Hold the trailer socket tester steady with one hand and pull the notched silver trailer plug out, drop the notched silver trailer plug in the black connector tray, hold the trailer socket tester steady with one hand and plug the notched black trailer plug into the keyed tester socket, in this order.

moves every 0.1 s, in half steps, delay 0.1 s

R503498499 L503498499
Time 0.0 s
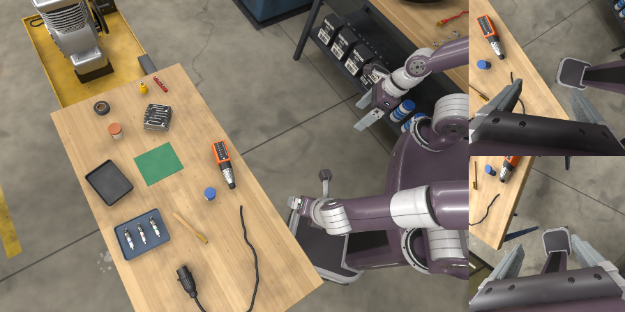C565 R615693374473596487532521592094e676589362 L568702304504593536597504478094e610596277

B501499501
B505495503
B509489506
B514483510
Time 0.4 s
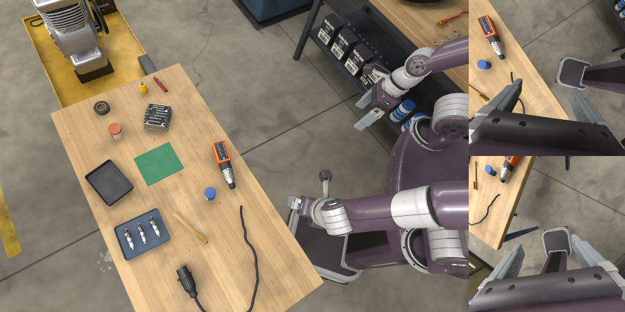C565 R614692374473596487531521593094e676589363 L568702304504593536598504478094e610596278

R497502508 L497500508 B519478514
R497502508 B524473517
B528468519
B532463522
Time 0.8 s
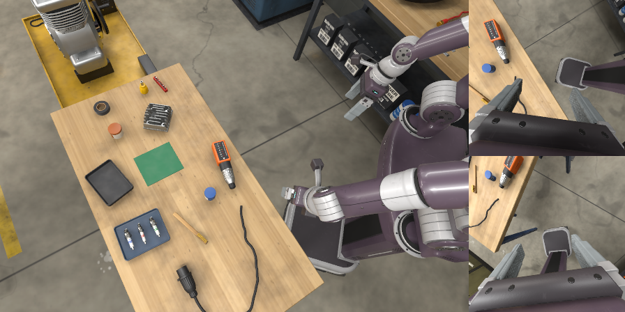C565 R606693384474596486528521594094e669589374 L563702312503593536598504483094e607596286

B536460524
B539456527
B542453529
B545450531
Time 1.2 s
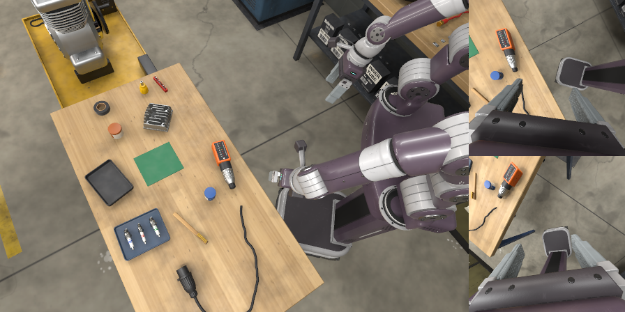C565 R592693400475596484520521596094e656589394 L554702325500593536599504490094e600596302

B547448532
B548447532
B549446533
B550445534
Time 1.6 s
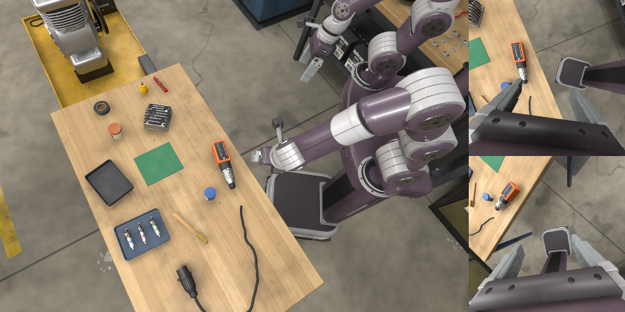C565 R571693420477596482511521597094e636589418 L540702342497593536600504499094e589596322

B549445534
B549445534
B548447533
B547448532
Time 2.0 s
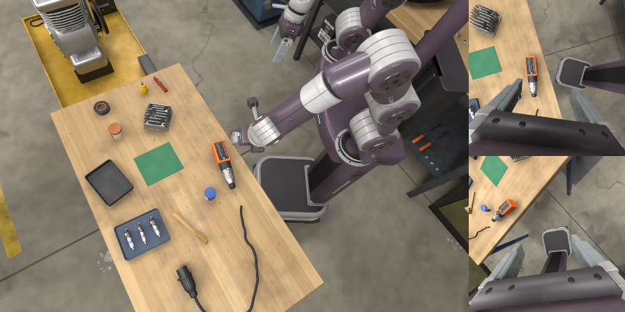C565 R548693437479596480502521598094e612589442 L525702356493593536599504509094e575596342

B544451530
B542453529
B540456527
B536460524
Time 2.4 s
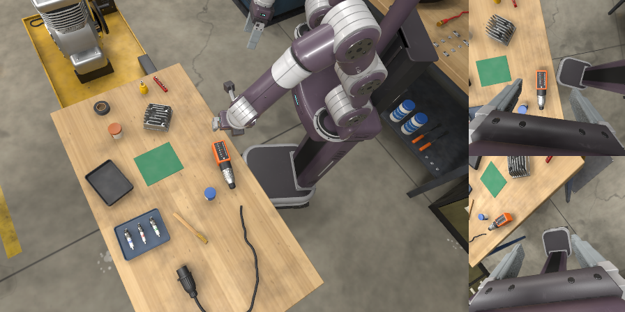C565 R525693451481596478493521597094e589589462 L510702368490593535598504518094e561596359

B532464522
B527469519
B523473516
B519478513
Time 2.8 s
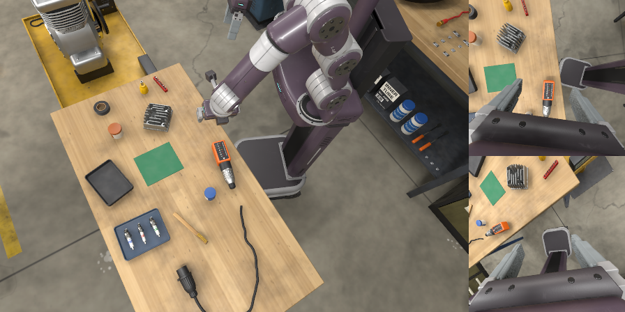C565 R509693460482596476487521597094e571589475 L498702376488593534597504524094e550596370

B515483510
B509489507
B505495504
hold
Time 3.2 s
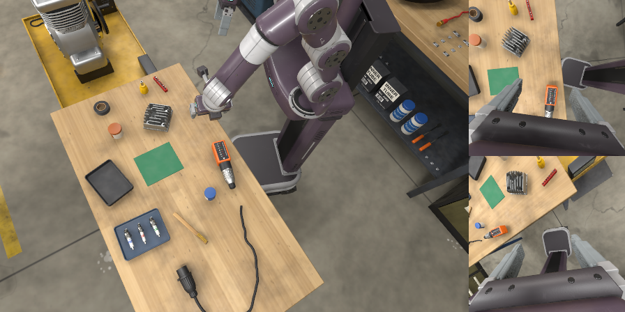C565 R501693463483596476484521596094e562589481 L493702379487593534596504527094e544596375

hold
hold
hold
hold
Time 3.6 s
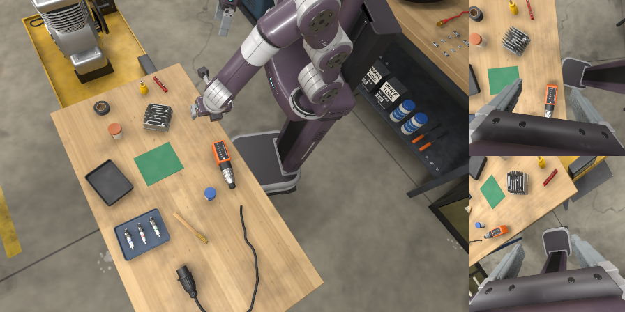C565 R502693462483596476484521596094e561589481 L494702378487593534596504527094e544596375

R493500503502490504500 L496502491495508504500
R489500503508476510500 L493504477489520510500
R480500502515458517500 L489510458480534516500
R469500500521442523500 L483512437472548522500
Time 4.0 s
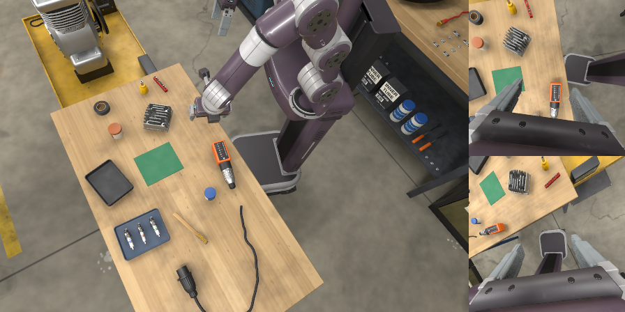C565 R500693463481596478472516595094e560589481 L493703375486594530598509517094e543596375

R460502501526424526500 L479516421461562525500
R452502501531414529500 L476516410454572525497
R450502497535410531500 L476512402450576523500
R450500493535408531500 L479510402448578519500
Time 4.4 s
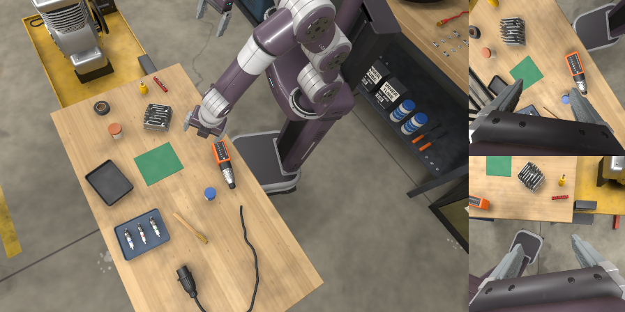C565 R491694463473595484424489564094e555589480 L488706358478597511591524466091e542598372

R453500489536410529500 L480506405447578514500
R452498486538410531500 L481502406444576510500
R452496482538410531500 L480496407442576506500
R454496479539410529500 L481492410441574503497
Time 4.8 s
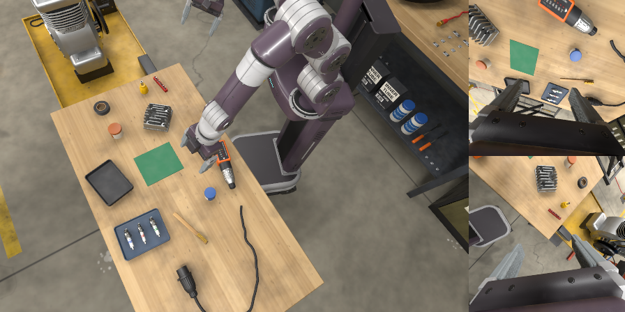C565 R480694460463592488408462497094e549590479 L483708338469594489555508417091e540601367

R458498473540410530500 L479488413442574499500
R458498469540412530500 L478486418442574499500
R460496466541414528500 L477484424443572497500
R464496463541416528500 L478482430444570496500
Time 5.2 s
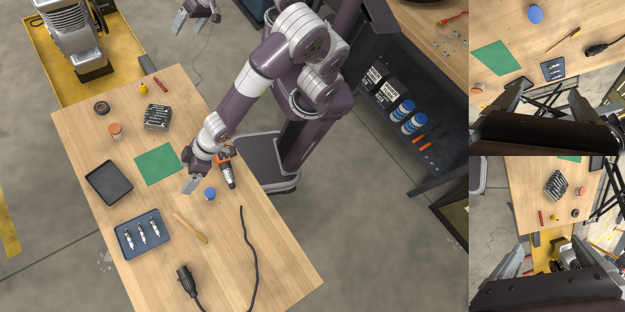C565 R470694454453587486441457432094e543592476 L478706321458586471504469405088e539603363

R467496458542414531500 L478476434440570493500
R469498455542414531500 L478474441439570492497
R472498450544414532500 L478474453439570492500
R476498447544414535500 L475478465440570493500
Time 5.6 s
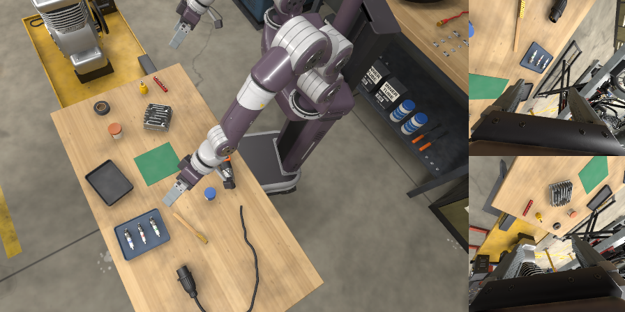C565 R462694444446581479504478403094e538595473 L472702308445574462458436436085e540607359

R479498442545414538500 L474480477440572493500
R484498443543416536500 L478484486443572493500
R489500439542414538500 L479484496442572494500
R493502436541416540500 L480488509444572496497
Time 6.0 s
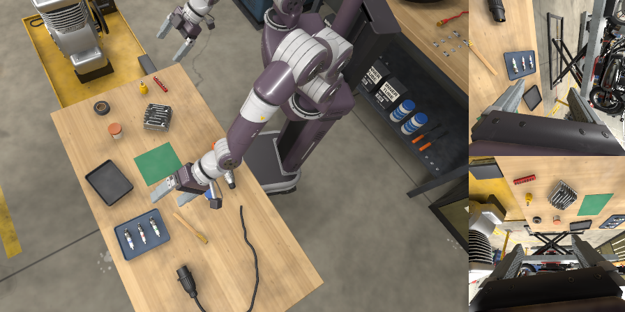C565 R458694432442575469563517424094e537601471 L467698303429562466435424497085e540610354

R498502432542414543500 L487494520444576496500
R505502432541416544500 L495498530446578497500
R511504429540416546500 L503502540449578499500
R517504428537416549500 L511506547452578501500
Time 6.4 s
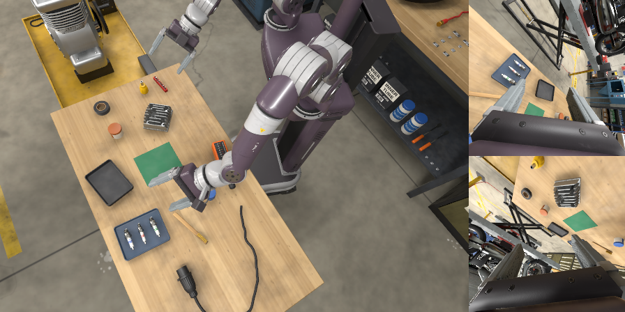C565 R457695417444569454581556484094e534605468 L464698307417554485449439561082e541613349

R523506429535416550500 L519512552457576501500
R528510428534414552500 L528514557460576503497
R534512431531416552500 L539516558466572505500
R541512431527414555500 L547518557471570505497
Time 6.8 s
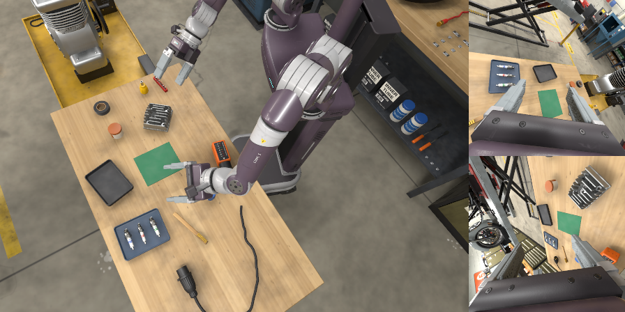C565 R462697401453564439546576545094e532611464 L468701317417554514493464593079e543616344

R550514432523414557500 L554520557476568504500
R556516436521414558500 L560520554481566504500
R562518442518414558500 L570518551485562505500
R568520444514412561500 L576518548488562504500
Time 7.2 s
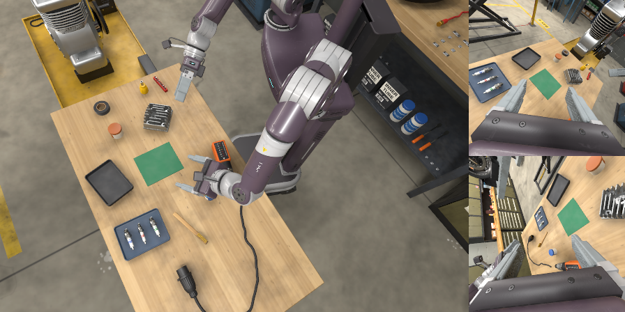C565 R472701387471560426477571567094e530618460 L480706328429556542540482590078e545619340

R575522448508410562500 L580516545491560504500
R580522456505410560500 L583514540493558503500
R584524463501410559500 L588514536496556502500
R588526468494412558500 L591512531499554502497
